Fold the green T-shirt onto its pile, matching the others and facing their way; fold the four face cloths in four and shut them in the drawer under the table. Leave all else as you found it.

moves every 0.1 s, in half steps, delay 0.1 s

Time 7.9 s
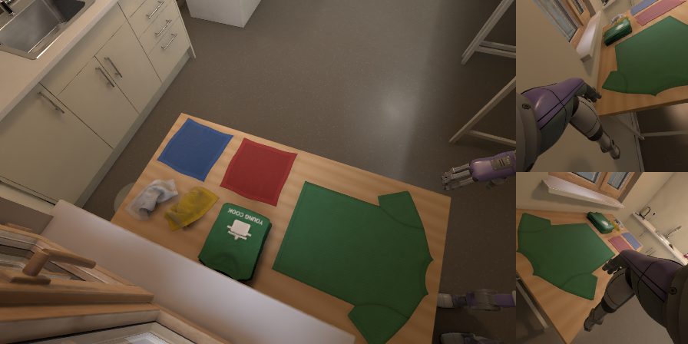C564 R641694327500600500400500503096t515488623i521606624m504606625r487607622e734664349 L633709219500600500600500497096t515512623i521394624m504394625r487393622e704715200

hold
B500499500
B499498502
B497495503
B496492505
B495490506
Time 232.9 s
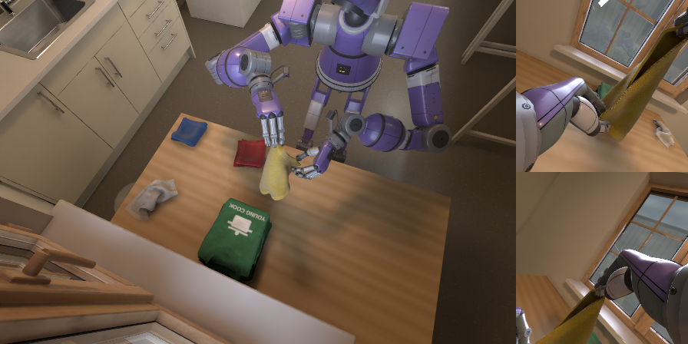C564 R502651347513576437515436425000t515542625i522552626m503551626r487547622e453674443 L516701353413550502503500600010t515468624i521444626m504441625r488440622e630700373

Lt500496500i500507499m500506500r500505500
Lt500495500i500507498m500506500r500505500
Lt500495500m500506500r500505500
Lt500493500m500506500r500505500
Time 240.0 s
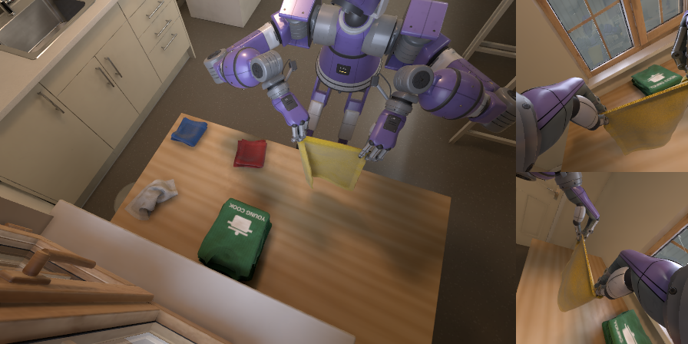C564 R519672365514597478550474418000t515543624i522553626m503551626r487547622e453670440 L564673346479597486537521591000t516459624i522449626m504454625r488453622e654658367

hold
R494500499500502500500 L503500494
R493502489500514498500 L502500486500504500500
R491502479501528496500 L499500476502508500500
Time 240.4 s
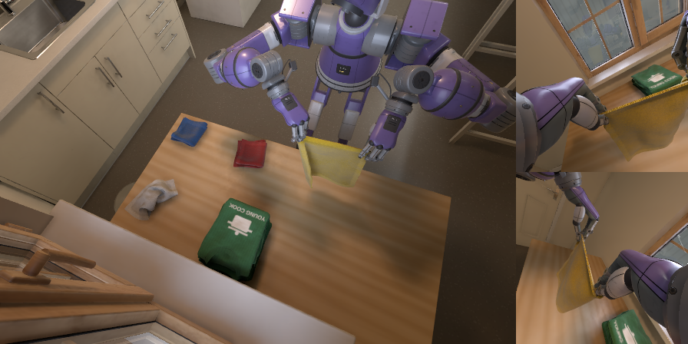C564 R519673364514596477547473416000t515543624i522553626m503551626r487547622e454670440 L563673345479597486538521590000t515459624i522449626m504454625r488453622e654658367

R491502475501534496500 L500502472502508500500
R492504473501536494500 L500502470502508502500
R490504472501536494500 L498502471500510502500
R492502473501536494500 L498502471500510502500
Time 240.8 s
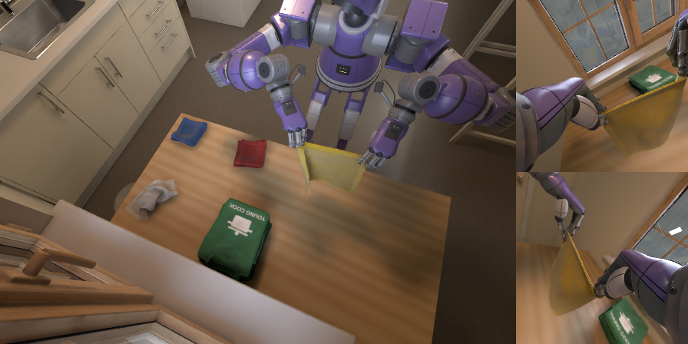C564 R518673358513596475523472407000t515543624i522553626m503551626r487547622e456671436 L563673339478597489545520587000t515459624i522449626m504454625r488453622e655659368

R492502473501538496500 L498502471500510502500
R492502473501536496500 L498500471502510502500
R492502473499536494500 L498500471502508500500
R492502473499536494500 L498502471500508500500
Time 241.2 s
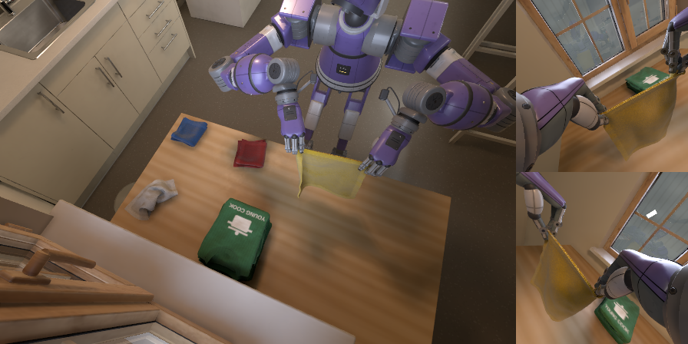C564 R517673352510595472497472404000t516543624i522553626m503551626r487547622e459671430 L562673334477597492551519584000t515459624i522449626m504454625r488453622e655660368

R492502473501536494500 L498502471500510502500
R494502473501538494500 L498502471500510502500e504498503
R494502473501538494500 L498502471502510500500
R494502473501536494500 L496502471502510500500
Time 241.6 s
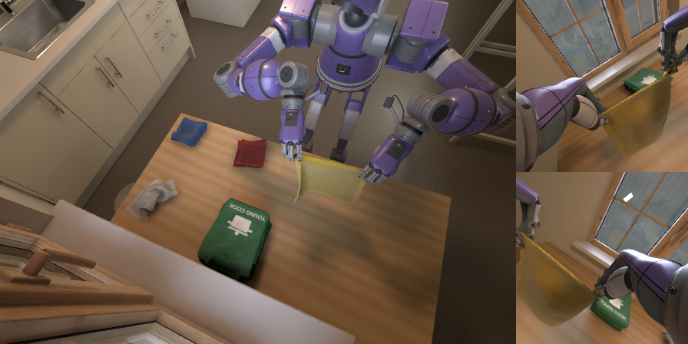C564 R516674346507595470471474408000t516544624i522553627m503551626r487547622e465670422 L562674328477597494557519580000t515459624i522449626m504454625r488453622e655659368

R494504473499536494500 L496504473502510502500
R494502473499536494500 L496502473500510502500
R494502473501534494500 L496502473500510502500
R494502473501534496500 L496502473500510500500
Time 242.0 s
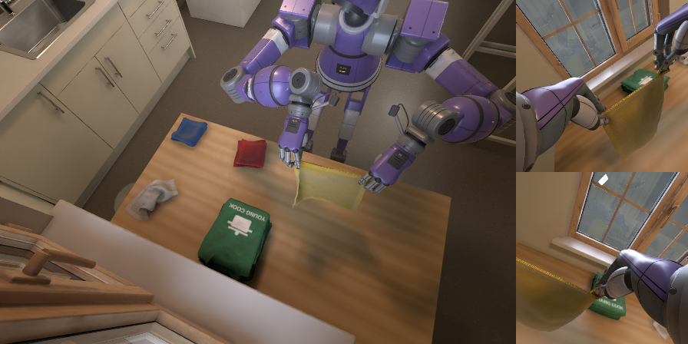C564 R514674340504595469447476419000t516544624i522553627m503551626r487547622e471670415 L560674323476597496563519575000t515459624i522449626m504454625r488453622e653660367

R496502473501536496500 L496504473502510500500
R496502473499536494500e535486468 L496502473502510502500
R496502473499534494500 L496502473500510502500
R496500473501534494500 L495502475500510500500
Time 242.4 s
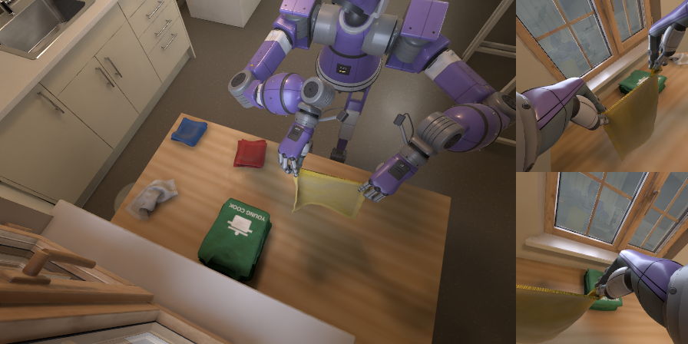C564 R513675335500595468426479436000t516544624i522553627m503551626r487547622e479668409 L560674318475597499569518570000t515459624i522449626m504454625r488453622e651661366

R498502473501534494500e534480472 L496504473502510500500
R497502475501530494500e527472478 L497502475500510500500
R498500486498520498500e516480486 L496500487
L499500496
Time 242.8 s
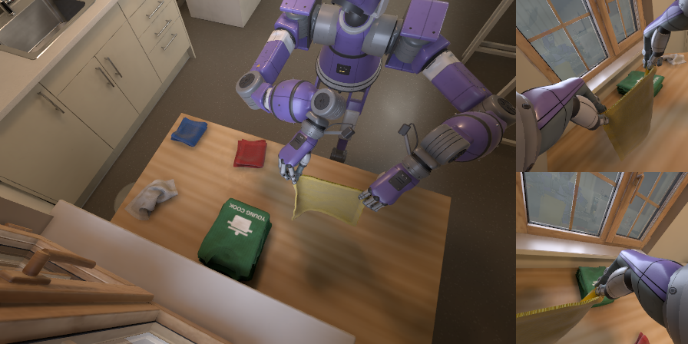C564 R513675330497595469414482453000t516544624i522553627m503551626r487547622e485663404 L559675313476597501573518566000t515459624i522449626m504454625r488453622e648661364

R500500500500500500500
hold
L500500500
hold
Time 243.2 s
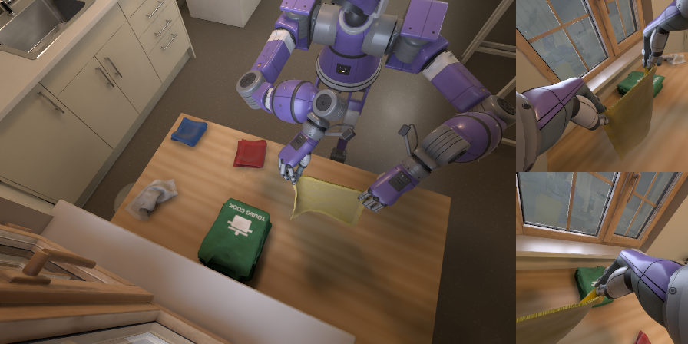C564 R513675330497595469414482453000t516544624i522553627m503551626r487547622e485663404 L559675313476597501573518566000t515459624i522449626m504454625r488453622e648662364

hold
hold
hold
hold
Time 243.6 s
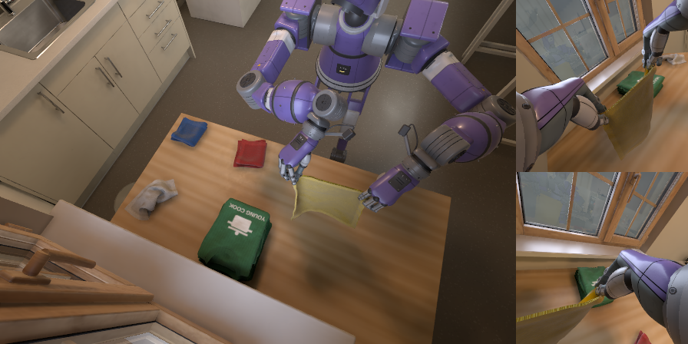C564 R513675330497595469414482453000t516544624i522553627m503551626r487547622e485663404 L559675313476597501573518566000t515459624i522449626m504454625r488453622e648662364

hold
hold
hold
hold
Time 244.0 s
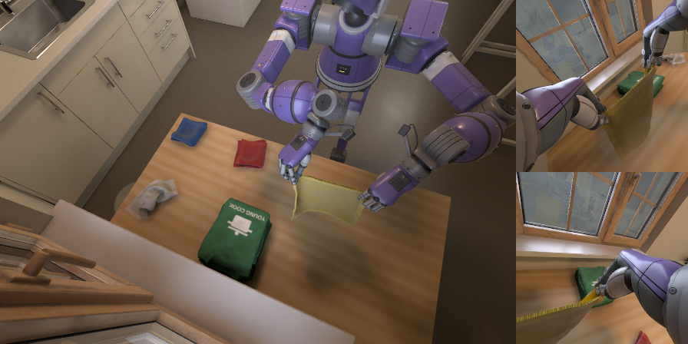C564 R513675330497595469414482453000t516544624i522553627m503551626r487547622e485663404 L559675313476597501573518566000t515459624i522449626m504454625r488453622e648662364

hold
hold
hold
hold
